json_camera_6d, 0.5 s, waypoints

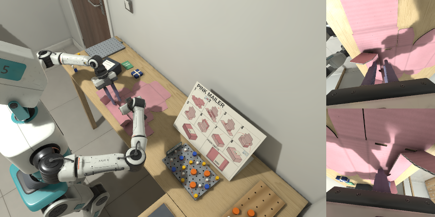R -229 -10 1411, -41 4 91, -78 51 -37, 0. L -278 -45 1413, 34 81 48, 78 -53 34, 30. Base. Camera 1125, 0 -62 -79
{"right": {"position": [-0.229, -0.010, 1.411], "rotation": [0.477, 0.862, 0.172, -0.779, 0.506, -0.371], "gripper": 0.000}, "left": {"position": [-0.278, -0.045, 1.413], "rotation": [-0.527, -0.254, 0.811, 0.777, -0.530, 0.338], "gripper": 0.030}, "base": [0.000, 0.000, 0.000]}

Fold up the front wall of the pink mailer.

{"right": {"position": [-0.231, 0.003, 1.423], "rotation": [0.483, 0.864, 0.144, -0.774, 0.498, -0.390], "gripper": 0.000}, "left": {"position": [-0.325, -0.014, 1.394], "rotation": [-0.536, -0.229, 0.813, 0.783, -0.495, 0.377], "gripper": 0.045}, "base": [0.000, 0.000, 0.000]}
